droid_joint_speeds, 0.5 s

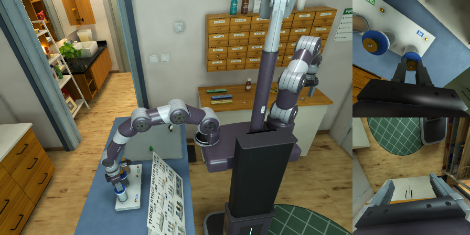R joints 48 1 32 94 1 53 -48, 297 -421 427, 0 0 -100, 0 100 0, 94. L joints 95 59 21 61 0 38 14, 16 705 151, 0 -1 -100, -94 -33 0, 27. Torso joints 941. Base. Camera -720 404 1111, 81 -5 -59, -10 -99 -6

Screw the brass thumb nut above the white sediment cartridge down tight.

[0.00, 0.00, 0.00, 0.00, 0.00, 0.00, 0.00, 0.00, 0.00, 0.00, 0.01, 0.00, 0.00, -0.01, -1.98, 0.76, 0.000, 0.000, 0.000, 0.000]
